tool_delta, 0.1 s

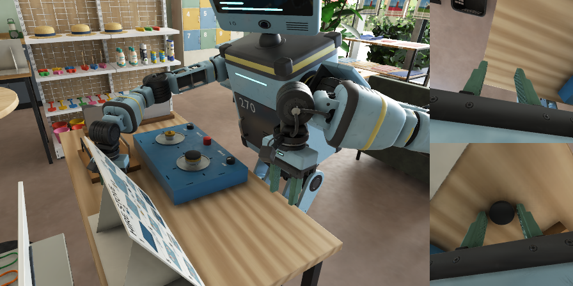R -339 599 824, 0 100 0, -100 0 2, 50. L 153 398 531, 1 100 -1, -57 1 82, 46. Base. Camera 614, 0 46 89, 100 0 0

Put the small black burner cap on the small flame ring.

R500500500500500500467 L500500500
